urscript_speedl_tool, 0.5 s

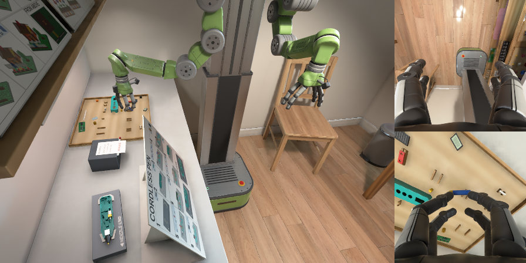R -339 654 986, -1 100 -1, 72 0 -69, 26, tips 19 -20 147, 18 22 147, -18 16 145, -18 -16 145. L 474 482 814, 0 100 0, -98 0 -21, 126, tips 18 74 147, 18 -74 147, -18 -74 147, -18 74 147. Base. Camera 734, 3 63 78, 100 -5 0

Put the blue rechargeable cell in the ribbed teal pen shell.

speedl(in_tool([-0.001, 0.000, -0.107, 0.00, 0.01, 0.00]), a=5) # right
rq_move(233) # right
set_thumb([0.000, 0.006, -0.002]) # right
set_index([0.000, -0.009, -0.004]) # right
set_middle([0.000, -0.008, -0.003]) # right
set_ring([0.000, 0.009, -0.004]) # right
speedl(in_tool([0.000, 0.000, 0.000, 0.00, 0.00, 0.00]), a=5) # left
rq_move(0) # left
set_thumb([0.000, 0.000, 0.000]) # left
set_index([0.000, 0.000, 0.000]) # left
set_middle([0.000, 0.000, 0.000]) # left
set_ring([0.000, 0.000, 0.000]) # left
set_base([0.000, 0.000, 0.000])
